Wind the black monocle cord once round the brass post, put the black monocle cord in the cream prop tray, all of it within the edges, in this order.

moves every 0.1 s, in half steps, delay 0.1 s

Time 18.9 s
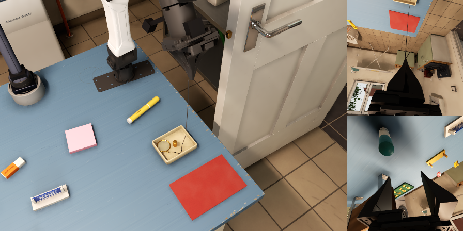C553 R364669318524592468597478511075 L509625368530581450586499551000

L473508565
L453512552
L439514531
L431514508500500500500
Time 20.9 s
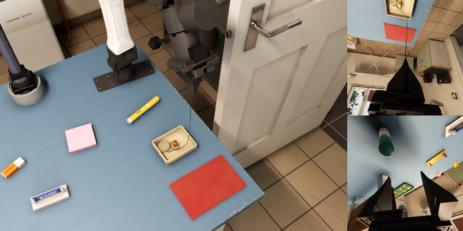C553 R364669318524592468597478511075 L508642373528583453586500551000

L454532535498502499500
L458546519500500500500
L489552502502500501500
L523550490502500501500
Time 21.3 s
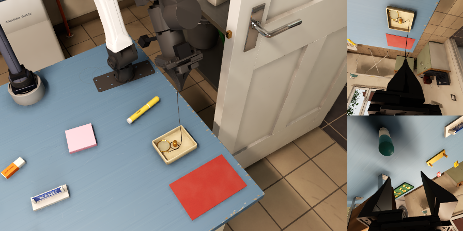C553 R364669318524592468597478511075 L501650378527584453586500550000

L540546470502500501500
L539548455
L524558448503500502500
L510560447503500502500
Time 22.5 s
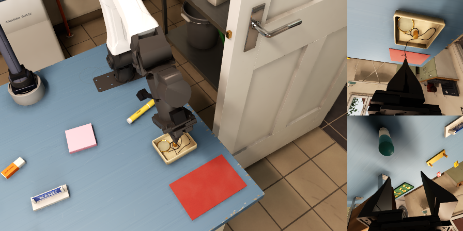C553 R364669318524592468597478511075 L498681361525586456587500550000

L537556520
L544548521
L532544527
L515544534
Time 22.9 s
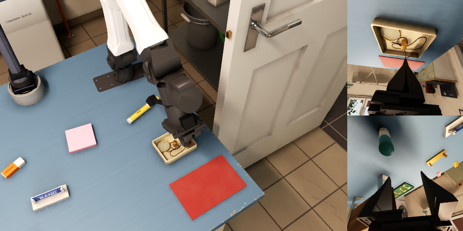C553 R364669318524592468597478511075 L505689365527586456586499551000

L502534527
hold
L500504500499502502500
hold
hold
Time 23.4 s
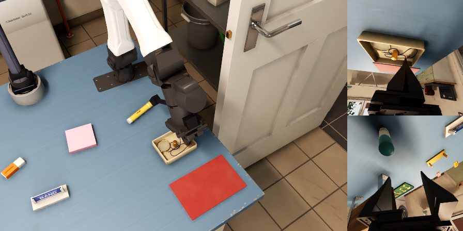C553 R364669318524592468597478511075 L506693368526587457586499550000

L503502500499500502515
hold
hold
hold
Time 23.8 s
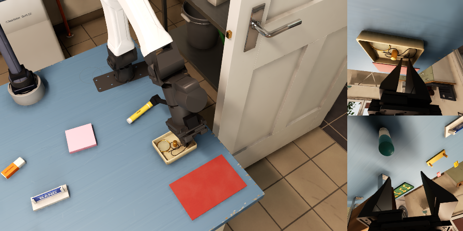C553 R364669318524592468597478511075 L506693368526587457586499551015

L498500499
L497486500
L495466506499502502504
L492440514
L493418522497502498514
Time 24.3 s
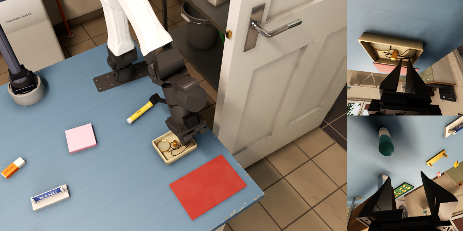C553 R364669318524592468597478511075 L505691370524588459586500551019

L494406538
L492404554496502499510
L487408563
L486416562497500500504
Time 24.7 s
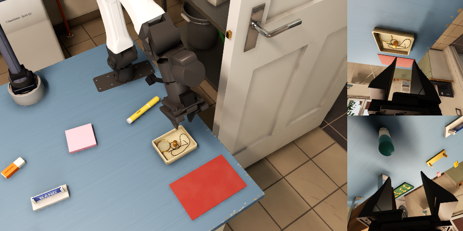C553 R364669318524592468597478511075 L503675378525587458586500551041

L488434549
L492452534
L495470516
L496480505
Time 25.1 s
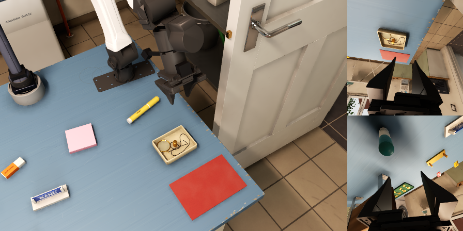C553 R364669318524592468597478511075 L501665387525587458586500551045

L500486500497502498500
L500488500
hold
hold
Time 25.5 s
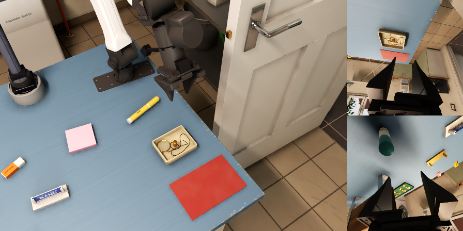C553 R364669318524592468597478511075 L501664388525587458586500551045

hold
hold
hold
hold
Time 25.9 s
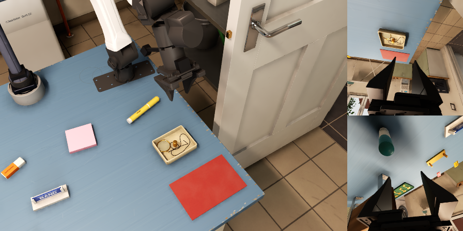C553 R364669318524592468597478511075 L501664388525587458586500551045

hold
hold
hold
hold
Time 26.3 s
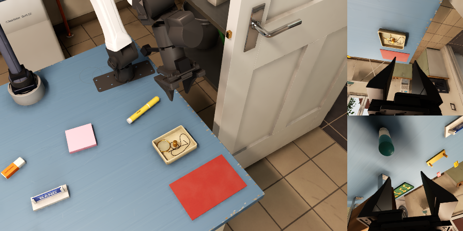C553 R364669318524592468597478511075 L501664388525587458586500551045

done
